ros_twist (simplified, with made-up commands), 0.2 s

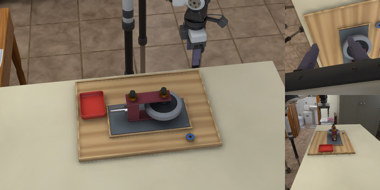R 603 183 201, -1 1 -100, 93 37 0, 66. Base. Camera 1763 281 1227, -67 -15 -73, -21 98 -1

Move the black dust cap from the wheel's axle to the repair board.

twist: {linear: {x: 0.228, y: -0.126, z: -0.024}, angular: {x: 0.01, y: 0.03, z: -1.92}}
gripper: {position: 0.036}
cmd_vel: {linear: {x: 0.000, y: 0.000}, angular: {z: 0.00}}
